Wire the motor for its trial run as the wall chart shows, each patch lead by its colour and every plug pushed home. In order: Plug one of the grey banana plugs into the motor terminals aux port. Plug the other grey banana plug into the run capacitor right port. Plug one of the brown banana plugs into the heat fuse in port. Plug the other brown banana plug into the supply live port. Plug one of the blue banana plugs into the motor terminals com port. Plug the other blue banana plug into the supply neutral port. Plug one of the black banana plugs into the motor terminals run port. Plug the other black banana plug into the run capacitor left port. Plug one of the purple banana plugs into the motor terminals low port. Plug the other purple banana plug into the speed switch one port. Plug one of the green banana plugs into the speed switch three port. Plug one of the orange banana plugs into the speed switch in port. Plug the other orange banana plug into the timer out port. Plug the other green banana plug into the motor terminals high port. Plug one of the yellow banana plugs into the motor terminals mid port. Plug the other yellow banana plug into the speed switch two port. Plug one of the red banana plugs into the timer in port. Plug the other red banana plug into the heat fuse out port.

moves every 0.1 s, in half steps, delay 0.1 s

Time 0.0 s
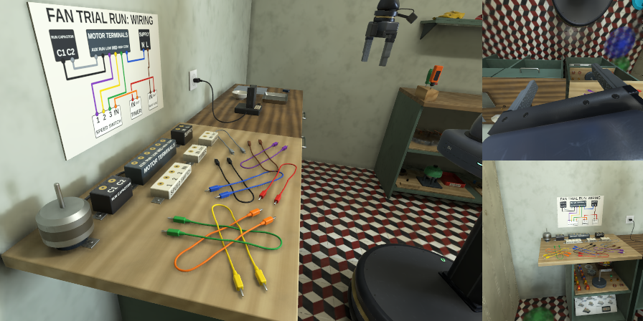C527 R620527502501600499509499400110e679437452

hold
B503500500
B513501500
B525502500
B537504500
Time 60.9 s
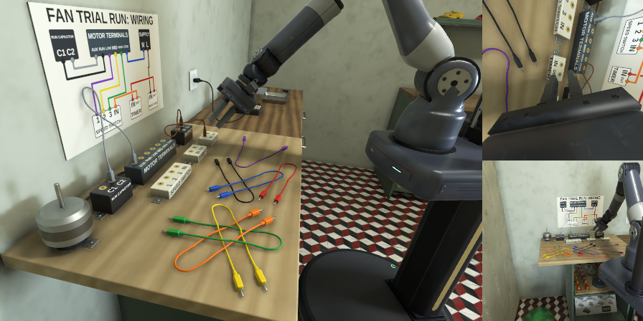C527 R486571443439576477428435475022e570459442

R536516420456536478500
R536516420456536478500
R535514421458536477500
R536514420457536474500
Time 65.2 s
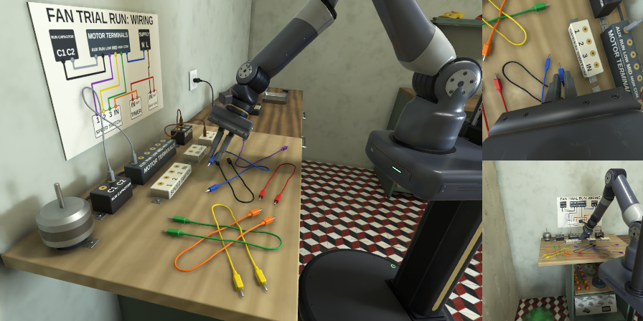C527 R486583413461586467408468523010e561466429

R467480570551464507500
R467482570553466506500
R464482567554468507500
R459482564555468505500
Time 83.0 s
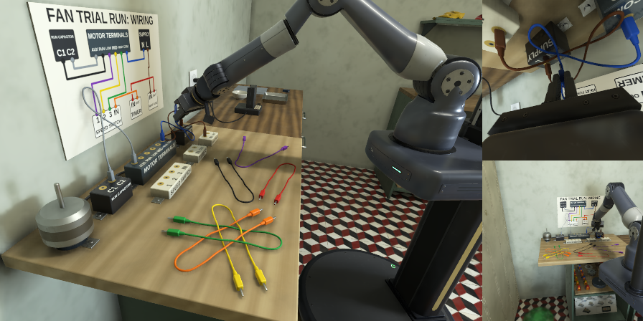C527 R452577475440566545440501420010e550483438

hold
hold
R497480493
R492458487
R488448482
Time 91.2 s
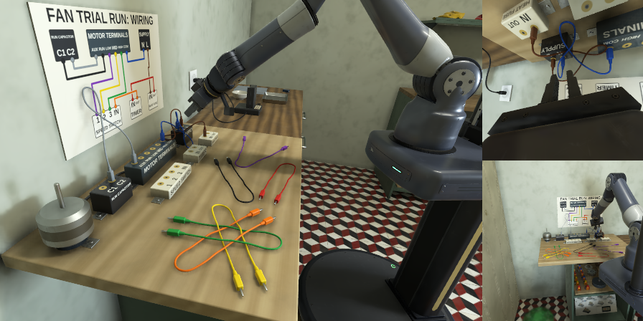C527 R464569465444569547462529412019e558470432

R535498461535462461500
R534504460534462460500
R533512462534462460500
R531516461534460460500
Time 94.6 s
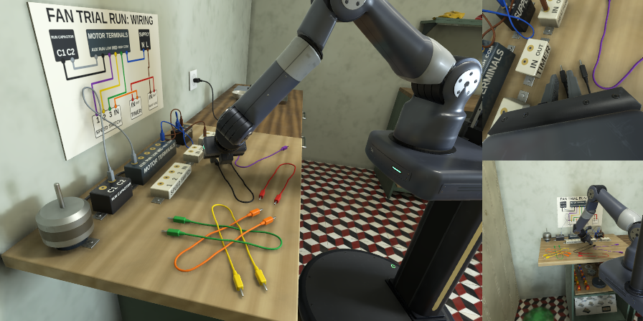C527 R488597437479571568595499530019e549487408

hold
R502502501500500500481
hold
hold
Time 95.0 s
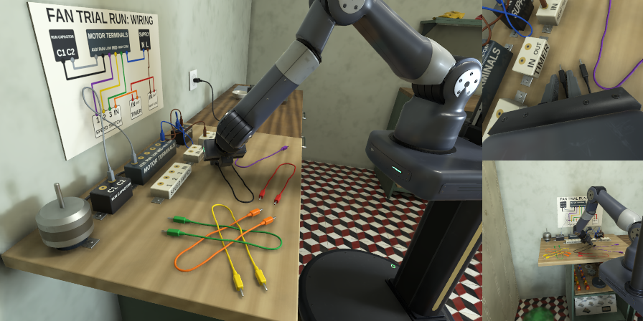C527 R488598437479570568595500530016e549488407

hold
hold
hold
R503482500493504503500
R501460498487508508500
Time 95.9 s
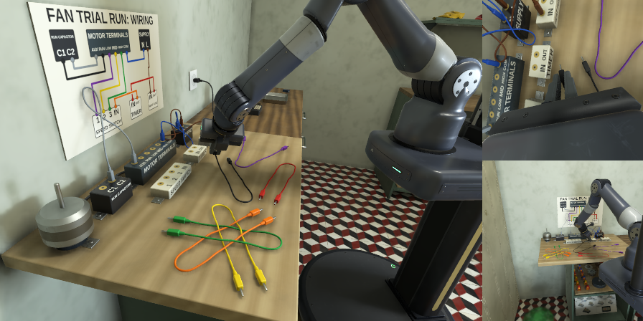C527 R486588435480581555598516512010e553478411

R471466465455530522500
R466470461455530522500
R465472460455530522500
R464472457455530522500
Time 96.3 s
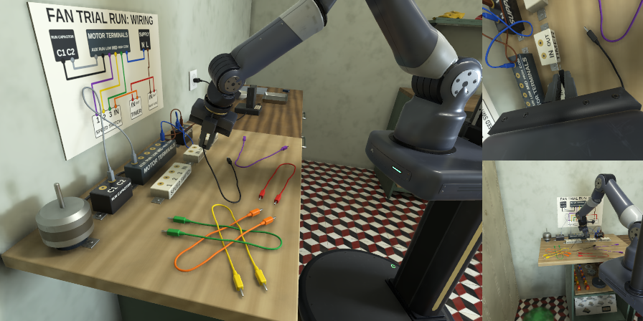C527 R479581427475592531593531481010e557472415

R464472457455530522500
R462472457453530520500
R456476461454530519500
R451480465454532519500
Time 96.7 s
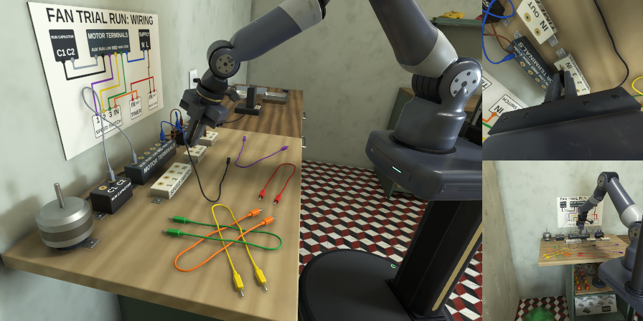C527 R470575417465593506580533450010e558469418

R448486477456534517500
R442488488456536517500
R440496498458536517500
R439502506459536515500
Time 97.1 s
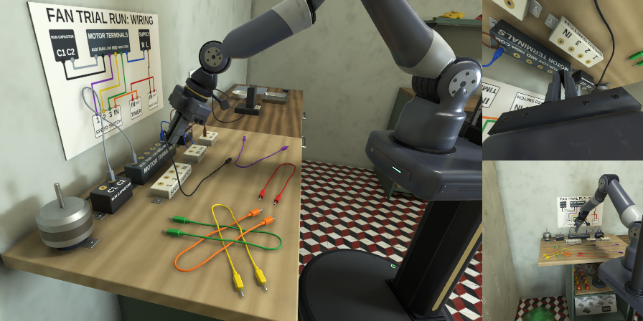C527 R458573413452587487559521422010e556472422

R441504509459538515500
R441506514462536515500
R445512515473526513500
R455516512487514508500
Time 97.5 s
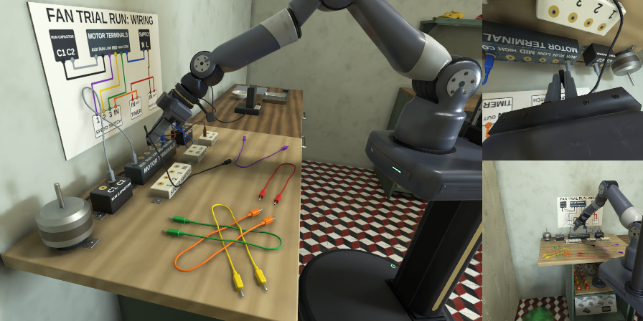C527 R444574415438576479534502406010e551480425

R473512507
R490508503
R502504501499500502500
hold
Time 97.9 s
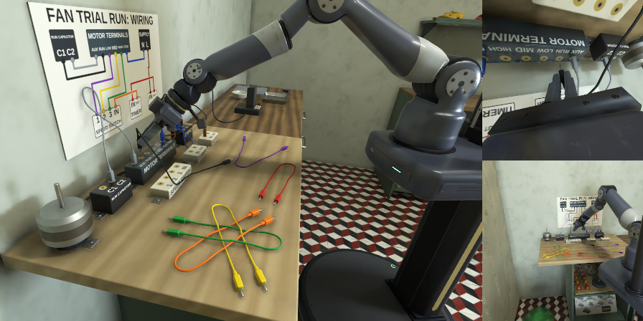C527 R439577416435573479530499405010e547487427

hold
hold
R501508498
R501516496
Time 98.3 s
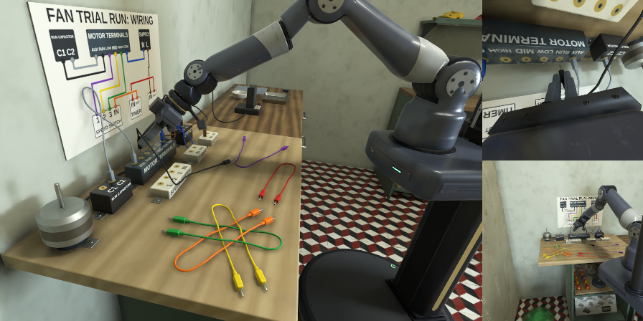C527 R439578416435573479530499405010e547487427

R502516497
R503512500
R502514501
R502514501
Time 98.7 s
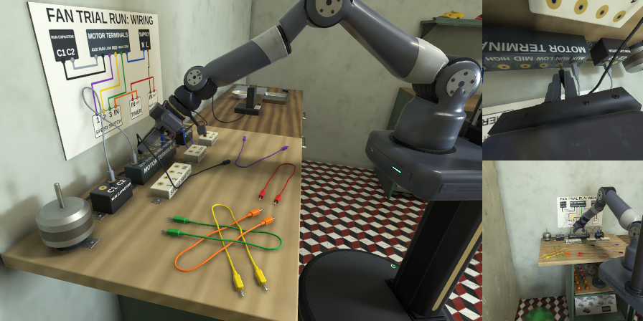C527 R439581416435573479530499405010e546489426

R503512500
R503510500501500498500
hold
hold
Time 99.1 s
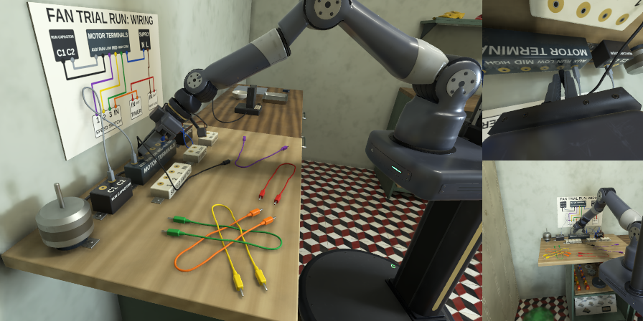C527 R439582416435573479530500405010e546490426

R503510500
R503516500
R503522500
R503528500
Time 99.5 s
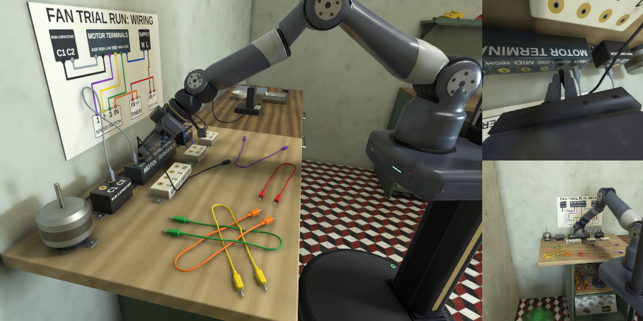C527 R439583416434572479530500405010e546491426

R503534500
R503538500
R503532500
R503530500
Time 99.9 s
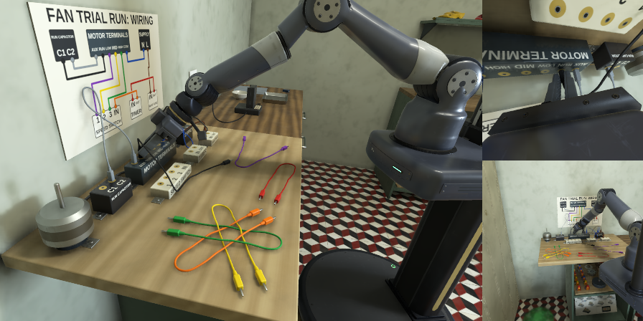C527 R439584416433571479530500405010e545492426

R503522500
R503512500
R503504500
R503496500
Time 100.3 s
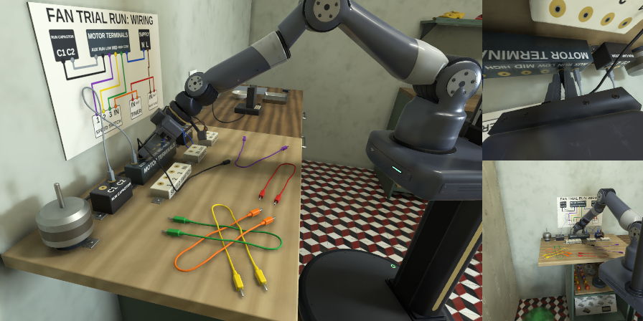C527 R439584416434572479530500405010e545492426

R503494500
hold
hold
R503494500500500500510
R503494500500500500509
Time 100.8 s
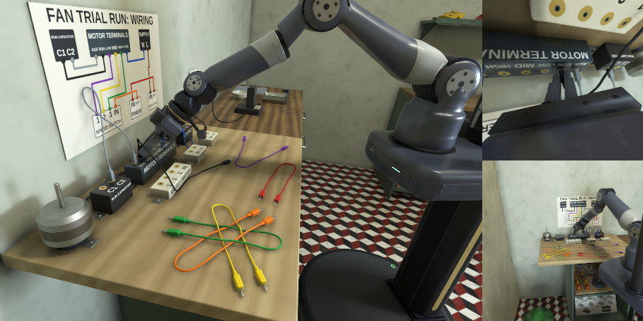C527 R439584416435573479530500405010e546491426

hold
hold
hold
hold
R520476507498500499500
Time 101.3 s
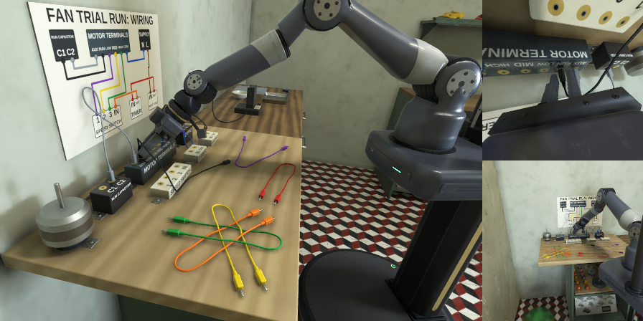C527 R439583415435573479530500405019e546491426

R538452513501500496500
R556430518502492487500
R566430521505482476500
R577448526509476464500
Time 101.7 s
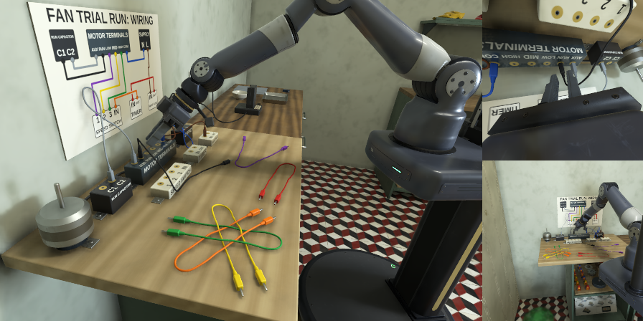C527 R446575418439576478532499405019e551481428

R585478529514474453503
R582504530519476447500
R578522529523480445500
R574534527527484446500
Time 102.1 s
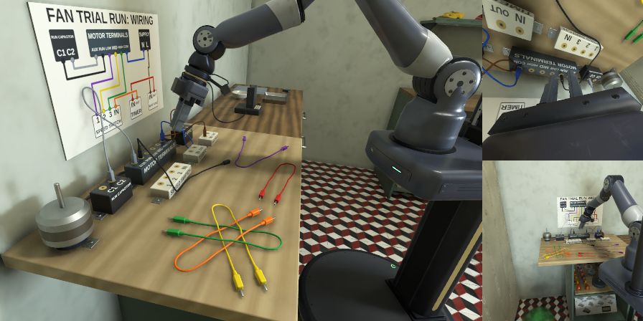C527 R463568423470593477547494412022e555474430

R570534526530486448500
R568534525533490447500
R564534524535494449500
R558540522536496450500
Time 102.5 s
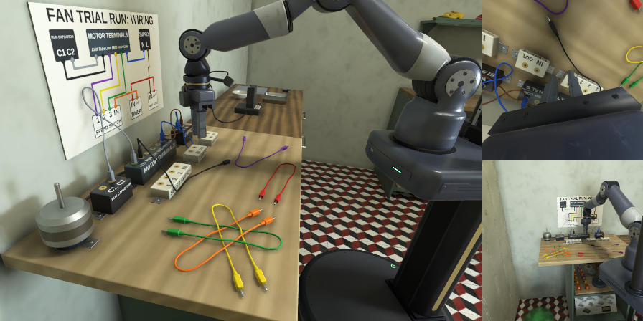C527 R478575429510599497553492416022e550483427

R550544519538498454500
R537540514534500463500
R521530508525500476500
R511522505515500486500
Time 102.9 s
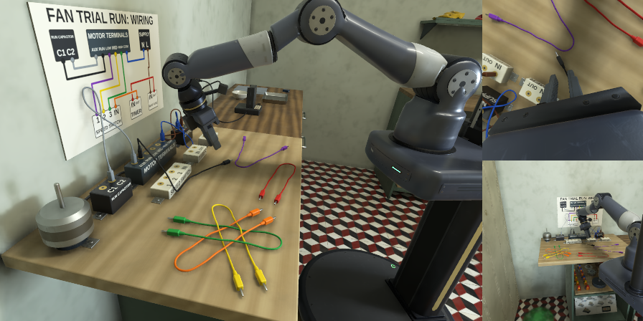C527 R488584433541588522552496415022e542500422

R505510504509500494500
R503504502
hold
hold
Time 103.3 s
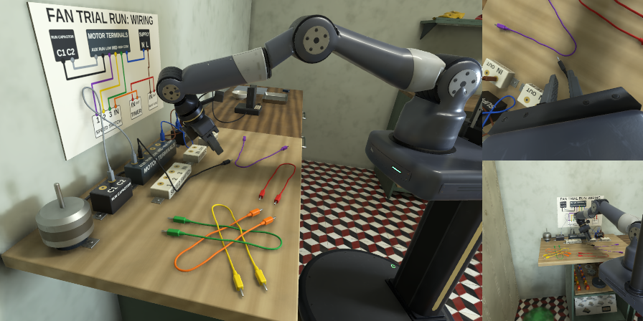C527 R489587433547583529552500415022e541508420

hold
R511508508504492495497
R522520514506482492500
R529532518508474489500
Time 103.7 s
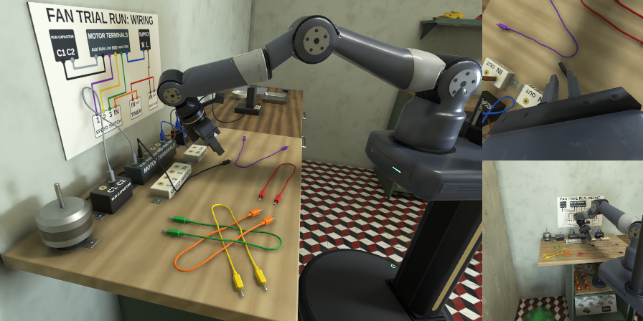C527 R491588434548582532556500417019e541508420

R530538519509470487500
R521536512507480490500
R510528507
R503518502
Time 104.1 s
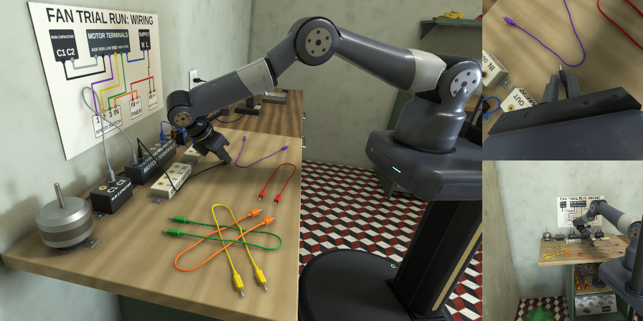C527 R496596437548576544569499427019e541509417

R502510501
hold
hold
R502502501500500500481
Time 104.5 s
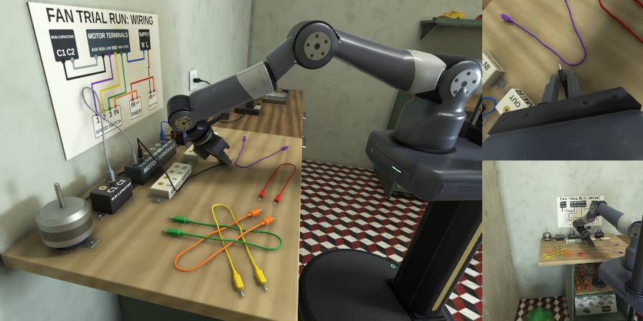C527 R496598437548576544569499427019e540510417

hold
hold
hold
hold
hold
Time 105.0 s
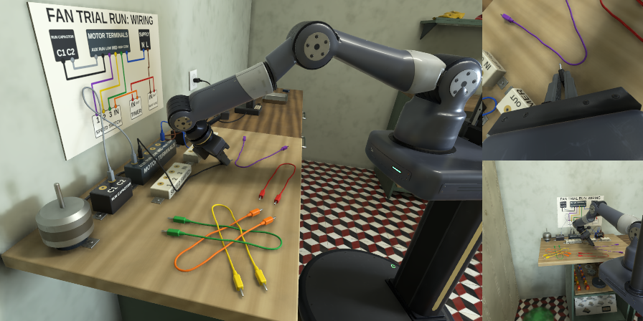C527 R495598438548576544569500427010e540511417

R501474496500502507500
R495448486502502518500
R476432455503502537500
R457438422504502552500
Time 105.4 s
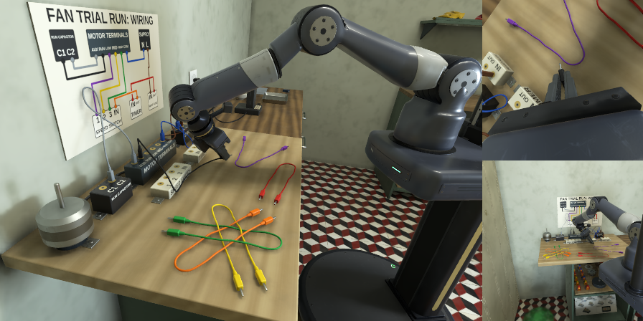C527 R494591435540580545568507427010e542503416

R444450403501502560500
R438464394494504563500
R436470390487506562500
R435470389481508560500
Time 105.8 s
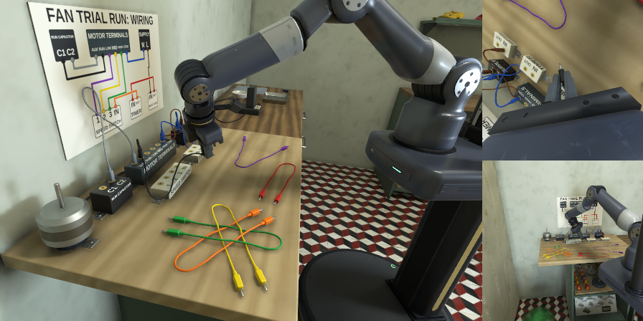C527 R481582414503590544556535425010e549487406

R437470393475510558500
R437470393469510557500
R438470394465510551500
R434472400462512549500
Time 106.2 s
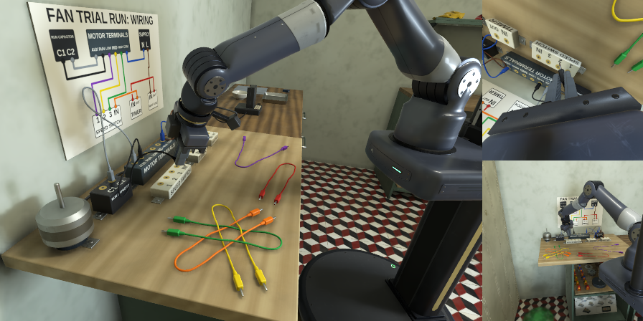C527 R467575390466590529533540414010e555480398

R418480419458514548500
R407490448456516544500
R395500481454520540500
R395508508457520536500
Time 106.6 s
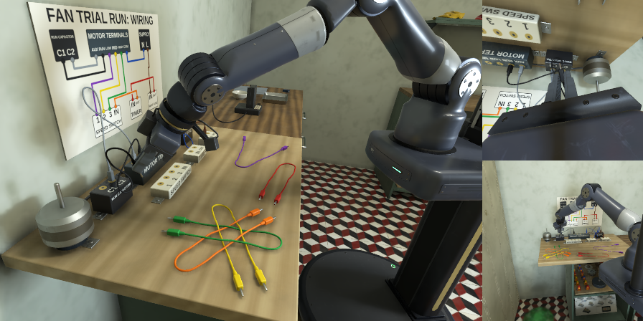C527 R448572374439579508511519402010e554484395

R410518522469516529500
R434520519482510519500
R462516515493506510500
R486512509
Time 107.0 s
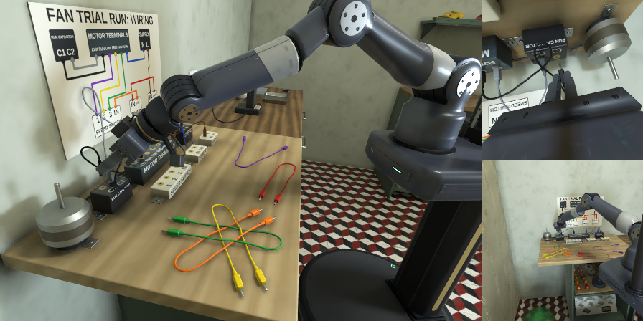C527 R431576377426568501499500400010e547497399

R498506506
hold
hold
hold
hold
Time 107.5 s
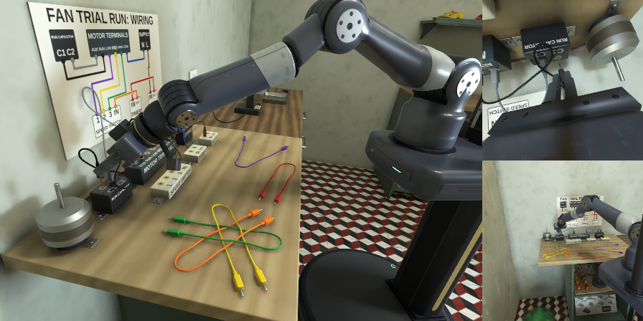C527 R430577378426567501498500400010e546500399

hold
hold
R502498504
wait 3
R502506501
R503512500
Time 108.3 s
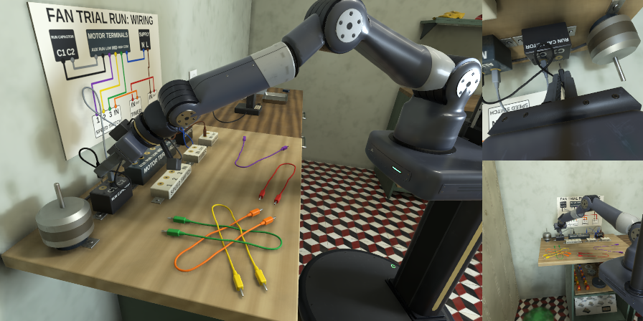C527 R430577378426567502498500400010e546500399

R503514500
R502510501
R503512502
R503512502
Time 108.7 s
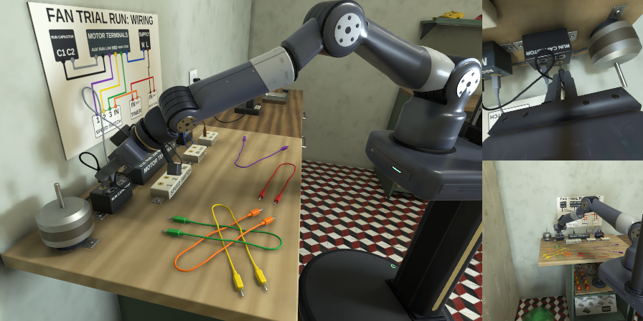C527 R430580378426567502498500400010e546502399

R503510502
hold
hold
R503514502
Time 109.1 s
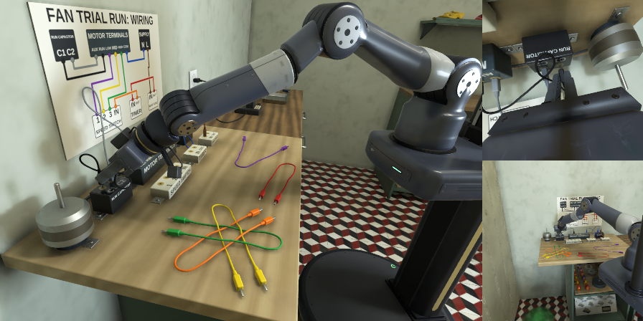C527 R430581378425566501498500400010e545503399

R503520502
R503524502
R503526502500500497500
R503532502
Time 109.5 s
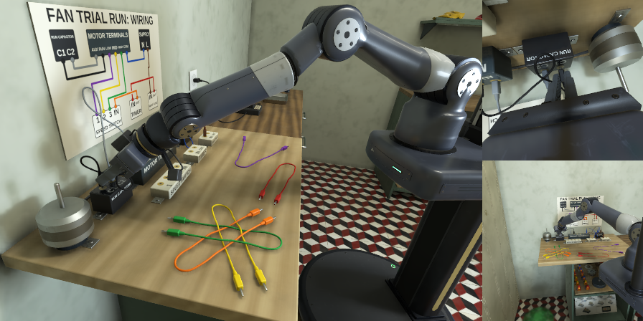C527 R430583378425566501498500400010e545504398

R503538502
hold
hold
R503520502
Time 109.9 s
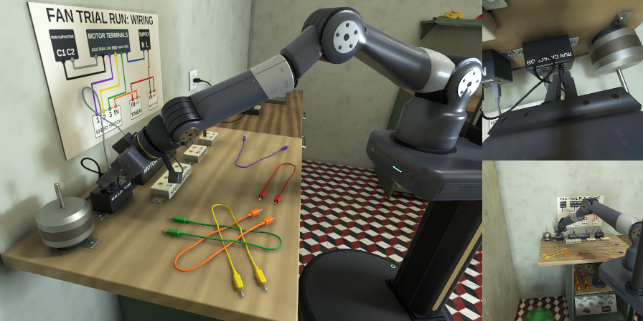C527 R430584378424565501498500400010e545505398

R502510504
R502502504
R503492502
hold
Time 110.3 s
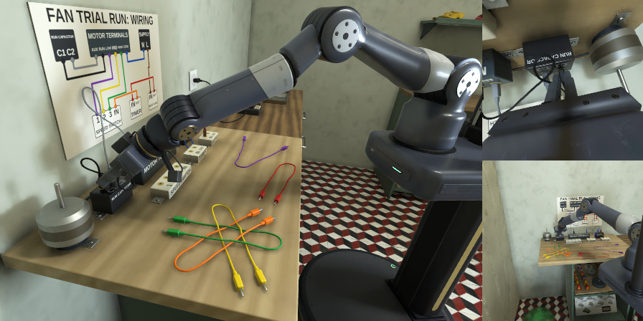C527 R430584378425566501499500400010e545504399

R503490502
hold
hold
R503496502
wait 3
R502498501
hold
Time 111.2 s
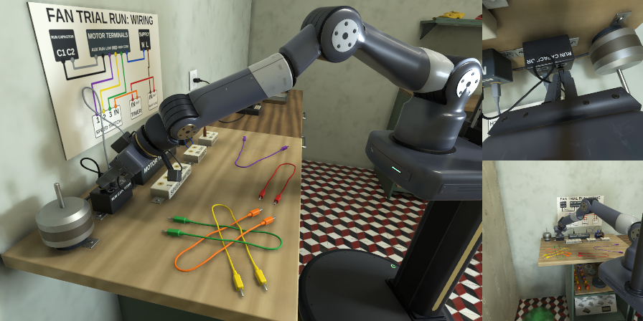C527 R430584378426567501498500400010e545504399

hold
hold
R503498502500500500510
R503498502500500500509
hold
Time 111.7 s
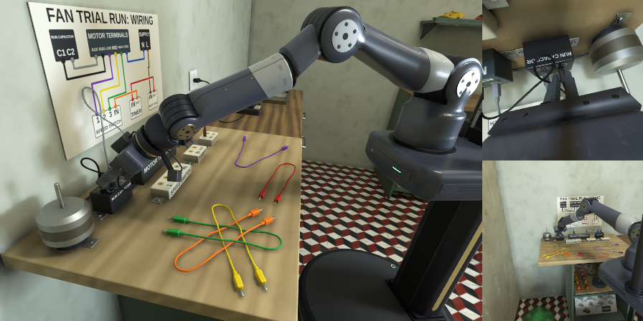C527 R430584378426567501498500400017e545504399

hold
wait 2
R520474502500498497500
R542448503502496494500
R564428507510494490500
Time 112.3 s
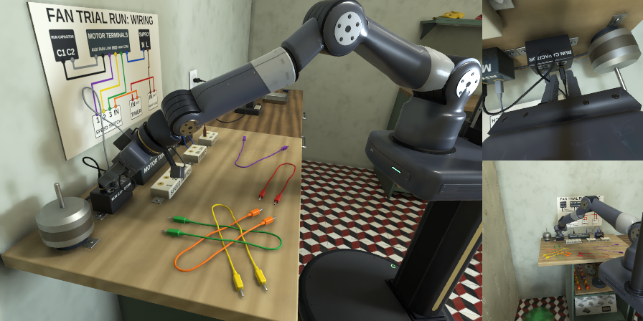C527 R433580378427568501499500400019e546501399

R579428513519490487500
R593442532528488481500
R599466554533488475500
R598492573535488471500
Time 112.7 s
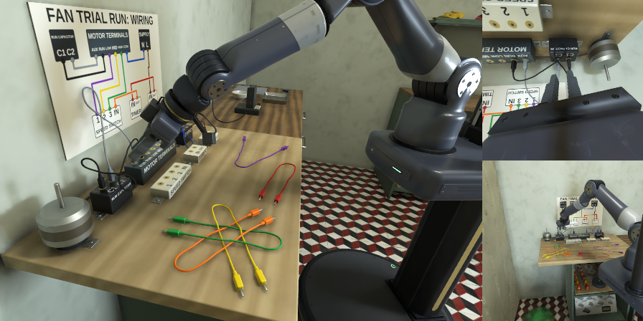C527 R450567383435575507508516402019e555479400

R596508586538488468500
R595516591536488464500
R595518591534488463500
R594518592531488463500
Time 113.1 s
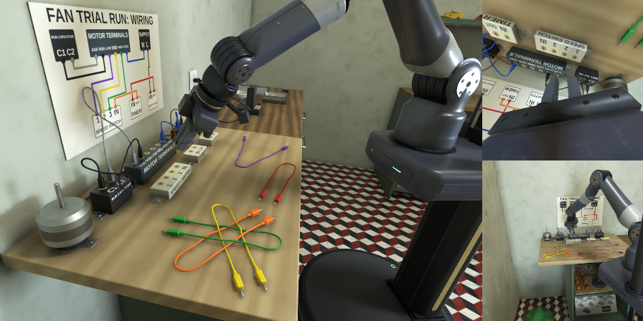C527 R471569400453585523523537410019e562468405

R593516590530488462500
R593516590528488461500
R593518590528488458500
R594518592524490456500
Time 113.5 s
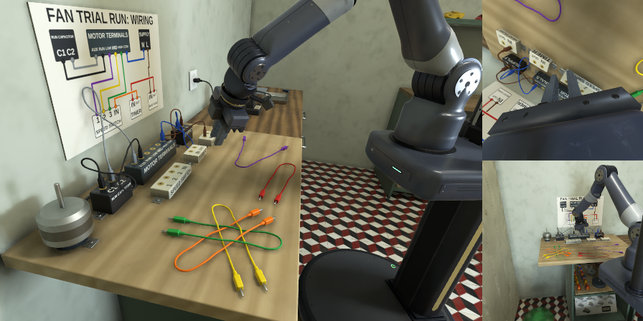C527 R491572419475589537543545422019e566462409

R595516591520490455500
R593516590518492454500
R595518591517492453500
R593518590514494451500
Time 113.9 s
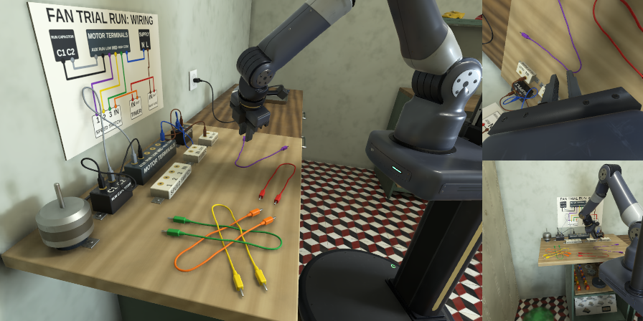C527 R511576438501587549563537432019e566461415

R594516588511496451500
R593520587506500450500
R586524582504502451500
R564530561500500458500
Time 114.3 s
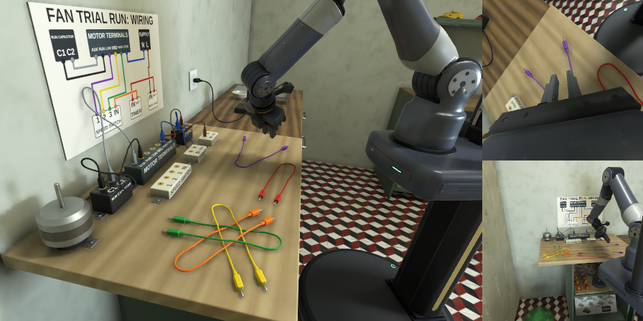C527 R531580456531578554574515435019e563464423

R540534536499500470500
R520526517500500483500
R507514507500498490500
R503506502
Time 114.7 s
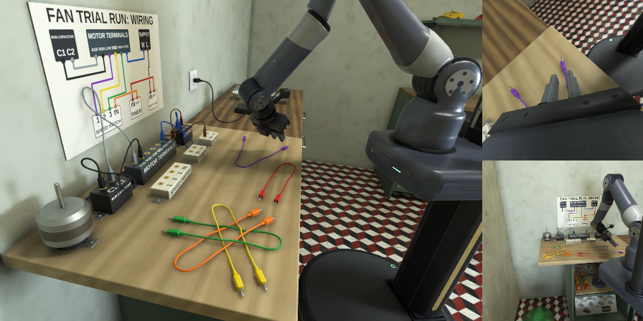C527 R539586463546571553576500435019e556472429

hold
hold
R500500500
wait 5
R501498498
hold
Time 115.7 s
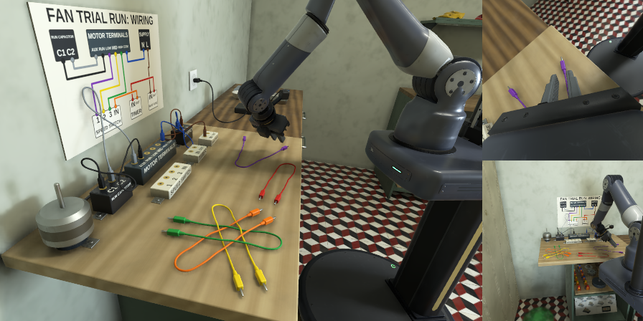C527 R539587463546570554576499436019e556473429

hold
hold
R513508512
R524518525
R530528534
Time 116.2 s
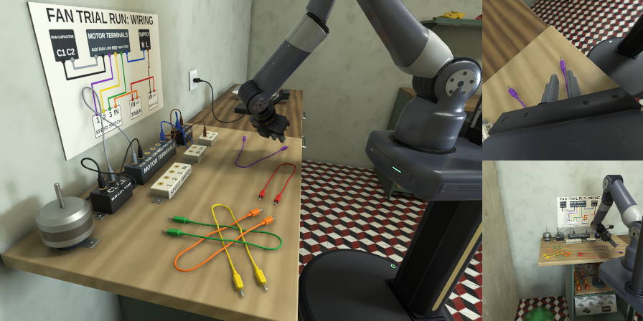C527 R540587464546570554576499436019e556473429

R531536535
R523536526
R513530512
R505518504
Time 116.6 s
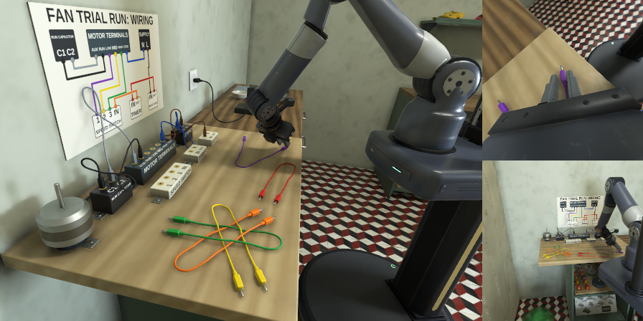C527 R546594470546570554576499435019e554477434

R502506501
R500502500
hold
hold
